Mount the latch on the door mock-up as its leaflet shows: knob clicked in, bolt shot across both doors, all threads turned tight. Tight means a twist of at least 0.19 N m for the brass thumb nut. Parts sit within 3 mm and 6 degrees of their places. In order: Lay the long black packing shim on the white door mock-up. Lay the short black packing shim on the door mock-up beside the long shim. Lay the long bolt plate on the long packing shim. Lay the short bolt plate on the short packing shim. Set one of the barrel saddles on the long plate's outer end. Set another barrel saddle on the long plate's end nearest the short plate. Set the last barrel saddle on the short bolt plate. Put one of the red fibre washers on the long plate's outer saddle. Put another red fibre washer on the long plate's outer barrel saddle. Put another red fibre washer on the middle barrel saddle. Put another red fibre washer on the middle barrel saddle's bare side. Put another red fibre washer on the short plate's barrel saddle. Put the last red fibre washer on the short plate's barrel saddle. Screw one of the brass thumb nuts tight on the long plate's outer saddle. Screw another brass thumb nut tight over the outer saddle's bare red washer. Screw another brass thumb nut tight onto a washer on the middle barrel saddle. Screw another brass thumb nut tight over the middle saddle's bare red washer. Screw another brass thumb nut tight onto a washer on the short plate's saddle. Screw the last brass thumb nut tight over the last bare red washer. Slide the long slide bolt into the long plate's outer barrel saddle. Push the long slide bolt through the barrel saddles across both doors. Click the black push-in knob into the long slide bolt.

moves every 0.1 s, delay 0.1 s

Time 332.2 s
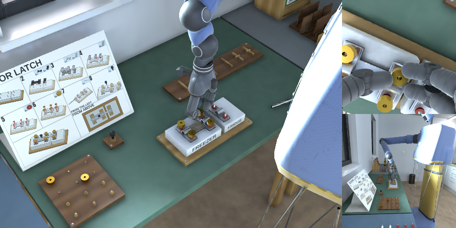C545 R525761513500600500565500576012t500480659i515512659m485517660e569622596

R502499498500549500500
R501499497500549500500
R501499497500550500500e508509502
R501499497500549500500
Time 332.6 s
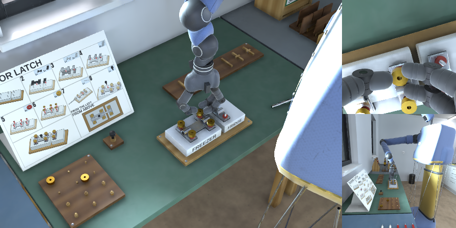C545 R525761513500600500599500515012t500480659i515512659m485517660e572625597

R501499497500549500500
R501499497500549500500e508508502
R500499497500549500500
R500499497500549500500
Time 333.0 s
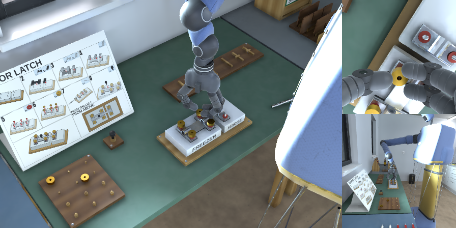C545 R526761514500600501585500447012t500480659i515512659m485517660e574629597

R500499497499549500500e508507501
R500499497499549500500
R499499497500549500500
R499499497500549500500e507508501
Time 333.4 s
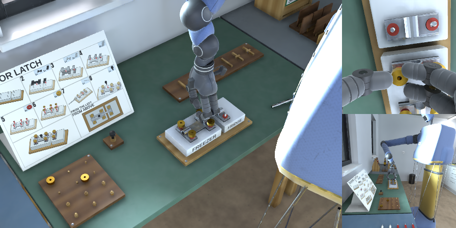C545 R526761513500600500530500404012t500480659i515512659m485517661e577632597

R499499497500550500500
R499499498500550500500e507505502
R499499498500549500500
R498499498500549500500
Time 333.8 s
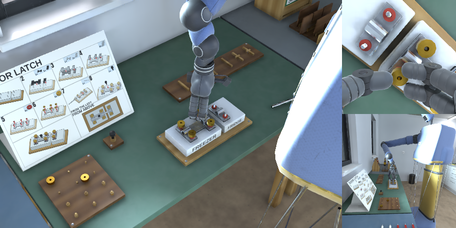C545 R526761513500600500459500409012t500480659i515512659m485517661e578635597

R498499499500549500500e508508501
R499499499500549500500
R499499499500549500500e508505502
R499499499500549501500
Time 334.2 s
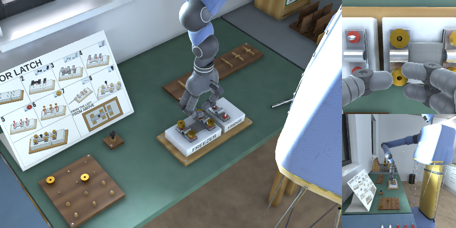C545 R526761513500600500409500458012t500480659i515512659m485517661e580638597

R499499500500549501500
R499499500500549500500e508505502
R499499500500549500500
R499499500500540500500t500504498i500498499m500496498
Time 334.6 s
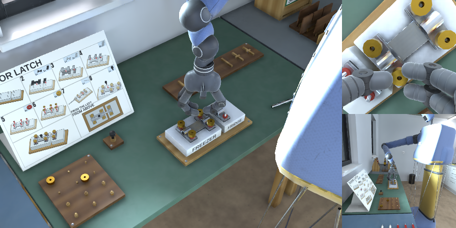C545 R525761513500600500404500527012t500480659i515512659m485517661e581640597

R500499500500522500500t500501500i500499500m500499500
Rt500499500i500502500m500502500
Rt500497500i500503500m500503500
Rt500495500i500505500m500505500
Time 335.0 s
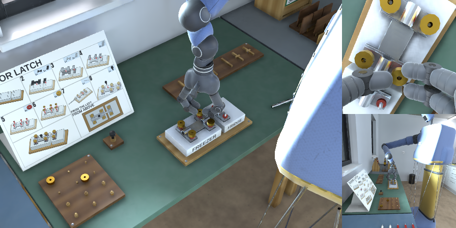C545 R525761513500600500411500545014t500479659i515513659m485518661e582641597

Rt500497500m500503500
Ri500504500m500502500
R500498499500491500500i500503500
R500498498500472500500i500504501e501495502
